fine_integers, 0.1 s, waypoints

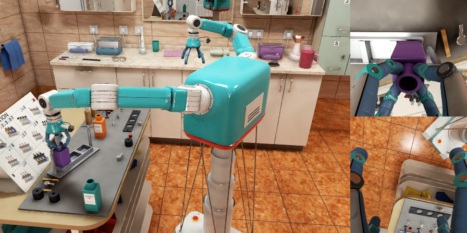R 390 -299 319, 0 0 -100, 0 100 0, 126, tips 0 -73 123, 72 0 123, 0 72 123, -72 0 123. L 498 572 138, 0 0 -100, -80 59 0, 23, tips 0 18 122, 18 0 123, 0 -19 123, -18 0 123. Base. Camera -556 1188 868, 52 -72 -47, -81 -59 0
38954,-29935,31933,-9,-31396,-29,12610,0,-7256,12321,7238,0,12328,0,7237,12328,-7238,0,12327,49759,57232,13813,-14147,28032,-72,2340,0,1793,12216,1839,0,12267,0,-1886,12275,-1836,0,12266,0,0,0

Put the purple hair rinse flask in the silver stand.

38973,-29941,31971,-1,-31406,-5,12610,0,-7253,12323,7235,0,12329,0,7235,12329,-7235,0,12329,49757,57288,13763,-14077,28128,151,1075,0,1909,12220,1945,0,12271,0,-1988,12278,-1942,0,12270,-41,3,-4
